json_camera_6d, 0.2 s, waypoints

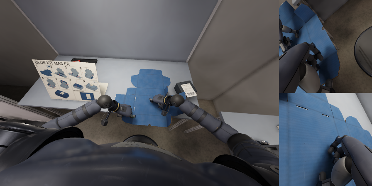R 126 96 726, 1 51 86, -78 -54 33, 31, tips 15 15 107, 16 78 108, 6 43 75, -10 40 66, -21 40 60. L -91 168 650, -6 51 86, -100 -10 -1, 32, tips 17 -14 108, 16 -78 107, 6 -43 74, -10 -40 66, -21 -39 60. Base. Camera 670, 0 -52 -86
{"right": {"position": [0.126, 0.096, 0.726], "rotation": [-0.631, 0.668, -0.394, -0.775, -0.540, 0.327], "gripper": 0.031, "thumb": [0.015, 0.015, 0.107], "index": [0.016, 0.078, 0.108], "middle": [0.006, 0.043, 0.075], "ring": [-0.010, 0.040, 0.066], "little": [-0.021, 0.040, 0.060]}, "left": {"position": [-0.091, 0.168, 0.650], "rotation": [-0.079, 0.856, -0.511, -0.995, -0.099, -0.011], "gripper": 0.032, "thumb": [0.017, -0.014, 0.108], "index": [0.016, -0.078, 0.107], "middle": [0.006, -0.043, 0.074], "ring": [-0.010, -0.040, 0.066], "little": [-0.021, -0.039, 0.060]}, "base": [0.000, 0.000, 0.000]}

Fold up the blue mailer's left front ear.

{"right": {"position": [0.126, 0.100, 0.729], "rotation": [-0.632, 0.665, -0.398, -0.775, -0.540, 0.328], "gripper": 0.031, "thumb": [0.017, 0.015, 0.107], "index": [0.015, 0.079, 0.108], "middle": [0.006, 0.044, 0.074], "ring": [-0.010, 0.040, 0.066], "little": [-0.021, 0.040, 0.060]}, "left": {"position": [-0.079, 0.161, 0.639], "rotation": [-0.079, 0.852, -0.518, -0.987, -0.139, -0.077], "gripper": 0.028, "thumb": [0.015, -0.018, 0.106], "index": [0.016, -0.079, 0.107], "middle": [0.006, -0.043, 0.073], "ring": [-0.010, -0.040, 0.066], "little": [-0.021, -0.039, 0.060]}, "base": [0.000, 0.000, 0.000]}
